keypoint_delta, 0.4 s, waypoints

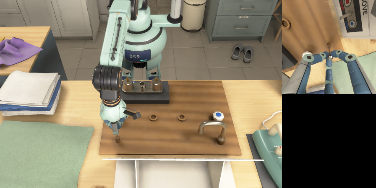R -113 773 560, 0 100 1, -81 0 -58, 7, tips 0 -9 146, 12 7 146, -11 6 146. Base. Camera 1738, -2 73 68, 100 3 0

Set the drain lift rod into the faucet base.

R509455523506499505498500500t500519488i476486483m524486482
